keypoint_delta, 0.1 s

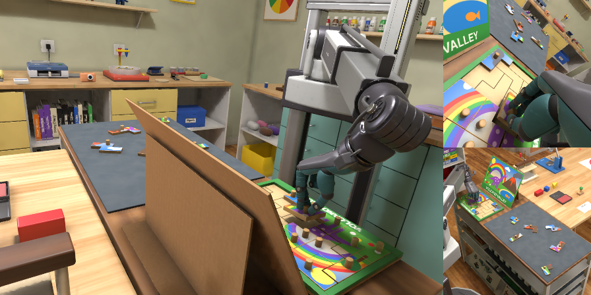R 201 303 534, 1 100 1, -54 0 84, 5, tips 15 39 121, 24 61 123, 6 57 123, -8 30 72, -17 31 64. Base. Camera 360, 3 34 94, 100 -9 0

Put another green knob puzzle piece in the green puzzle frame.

R503505490494500522499497515t500502499i499498499m500500500r500500499l501500500 B500500500
